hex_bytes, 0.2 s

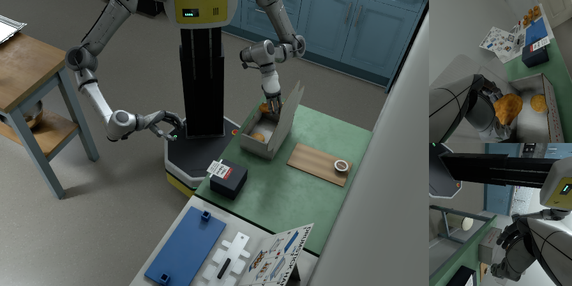R -169 1282 1067, 81 50 -30, 35 0 94, 42, tips 14 22 134, 25 80 135, 6 80 135, -11 80 131. L 226 1274 1205, 21 98 -5, -13 8 99, 61, tips 13 -14 134, 25 -89 136, 7 -92 135, -11 -85 131. Base. Camera 1449, -1 78 62, 100 1 0

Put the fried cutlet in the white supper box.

8008008008008008009948008008008008008008008008008008008007F88619477857FE72D8EB800800800800800800800800800800800800800800800
